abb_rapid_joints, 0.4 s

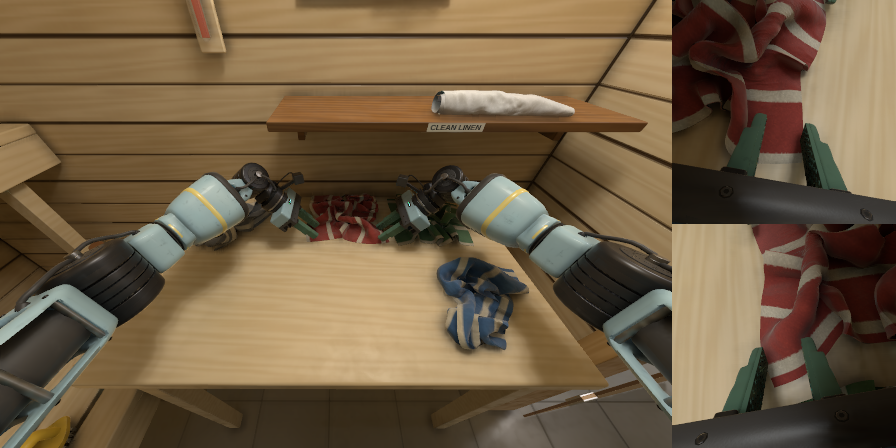R joints 104 25 -74 51 -66 72 -74, 669 -131 827, 1 68 -73, 100 -1 0, 34. L joints 103 15 -67 44 -75 73 -71, 679 63 828, 0 -67 -74, -100 0 -1, 34. Torso joints 355. Base. Head 0 42. Camera 216 0 1262, 74 0 -67, 0 -100 0
T_ROB_R: MoveAbsJ [104.1,25.4,-74.0,50.6,-66.2,71.6,-74.0], vmax, fine, tool0;
T_ROB_R: g_MoveTo 34.0;
T_ROB_L: MoveAbsJ [102.9,15.0,-67.0,44.2,-75.5,72.6,-70.9], vmax, fine, tool0;
T_ROB_L: g_MoveTo 34.3;
Set_torso [354.9];
Set_base [0.0,0.0,0.0];
Set_head [-0.1,42.0];

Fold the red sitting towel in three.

T_ROB_R: MoveAbsJ [104.0,25.1,-74.0,50.0,-66.2,71.6,-73.9], vmax, fine, tool0;
T_ROB_L: MoveAbsJ [102.8,14.6,-67.0,43.3,-75.5,72.5,-71.5], vmax, fine, tool0;
Set_base [0.2,-0.1,0.0];
Set_head [-0.2,41.9];
